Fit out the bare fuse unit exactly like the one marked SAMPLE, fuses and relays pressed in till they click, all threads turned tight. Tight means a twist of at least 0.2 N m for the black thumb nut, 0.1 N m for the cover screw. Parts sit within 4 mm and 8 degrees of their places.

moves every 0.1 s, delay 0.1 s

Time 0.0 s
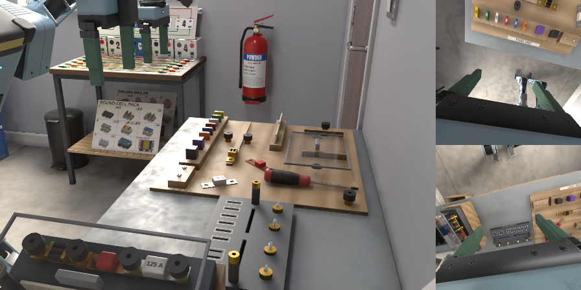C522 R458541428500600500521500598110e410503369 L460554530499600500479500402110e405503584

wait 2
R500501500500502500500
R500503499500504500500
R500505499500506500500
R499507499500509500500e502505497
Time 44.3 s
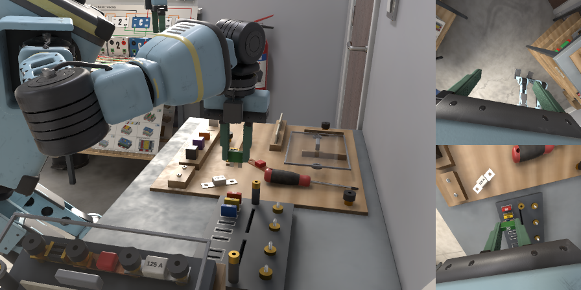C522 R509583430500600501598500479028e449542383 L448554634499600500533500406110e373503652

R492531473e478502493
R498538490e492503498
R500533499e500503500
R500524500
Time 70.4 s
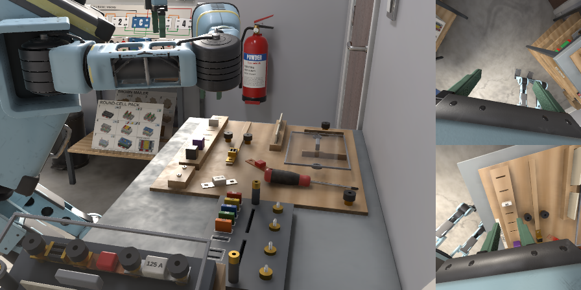C522 R496584538499600499598501479036e501542461 L448554635499600500533500406110e373503652

R502523506
R501513501
hold
hold
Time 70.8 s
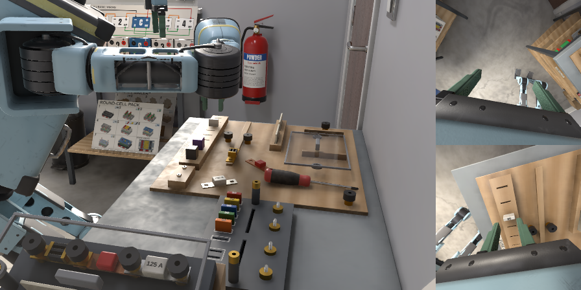C522 R497594542499600500598501479036e501547465 L448554634499600500533500406110e373503652

hold
hold
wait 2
R501513500500500500504
R501526500
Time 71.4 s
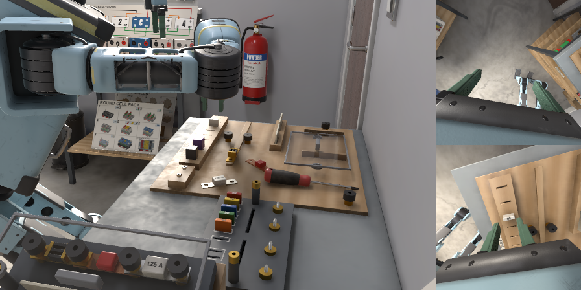C522 R497594542500600500598500479036e501547465 L448554634499600500533500406110e373503652

R501526500
R501518501
R501509501
R500503500
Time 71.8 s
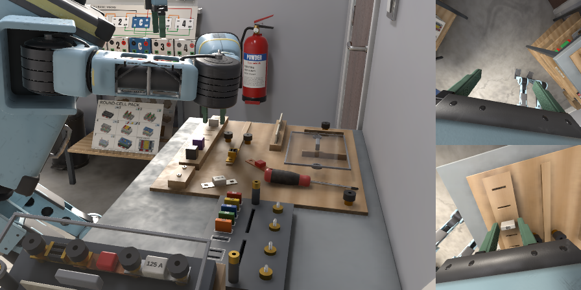C522 R497604542499600500598501479040e500553465 L448554634499600500533500406110e373503652

hold
hold
R500500500500500499460
hold
hold
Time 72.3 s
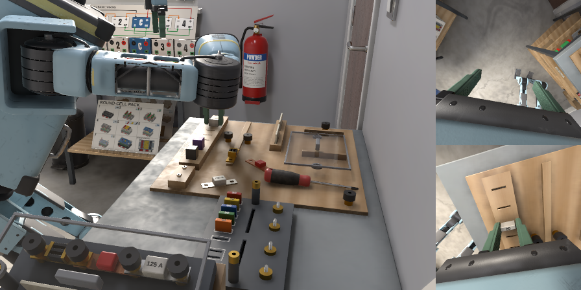C522 R497604542500600500598500479028e500553465 L448554634499600500533500406110e373503652

hold
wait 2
R500485500
R500469498
R502460489
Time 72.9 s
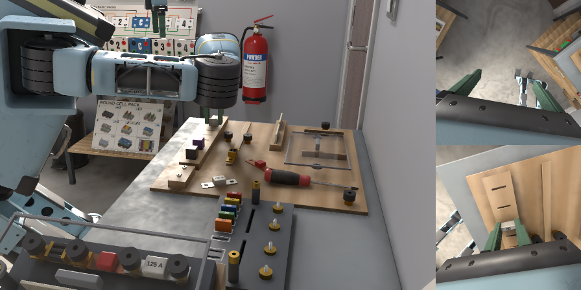C522 R497602542500600500598500479028e500552465 L448554634499600500533500406110e373503652

R506461477e501477480
R510472463
R513485452499500501500
R514494446
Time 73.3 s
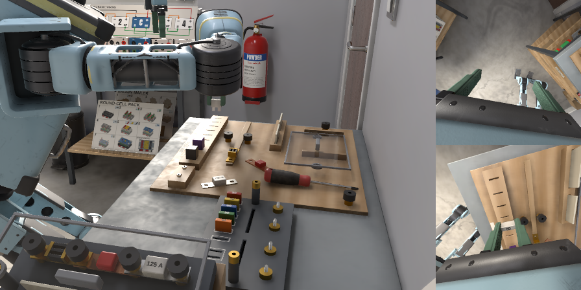C522 R500587533501600500598499479028e501543456 L448554635499600500533500406110e373503652

R512497446
R510498445
R507498445
R504499444
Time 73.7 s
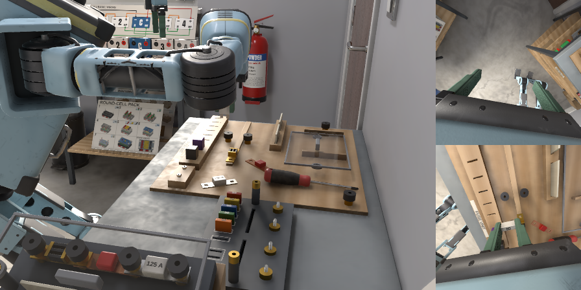C522 R506585509500600500598500479028e497544434 L448554635499600500533500406110e373503652

R502499444e474498451
R501498445e470495452
R500498445
R498498444
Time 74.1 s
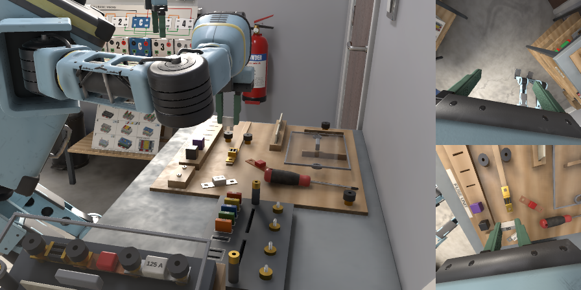C522 R507584485500600500598500479028e486543412 L448554634499600500533500406110e373503652

R497498444500501501500
R496498445
R495499445
R496498444
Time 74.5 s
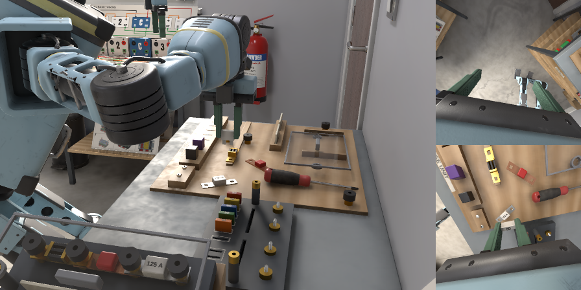C522 R506583460499600500598501478028e469543394 L448554634499600500533500406110e373503652

R496498444
R496498445
R496499445
R496500444
